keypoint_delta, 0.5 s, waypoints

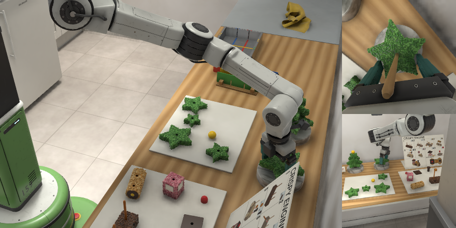R 332 903 948, 14 99 9, 54 0 -84, 91. Base. Camera 971, 0 60 80, 100 0 0

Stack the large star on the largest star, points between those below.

R485372507499500504504500497 B500500500
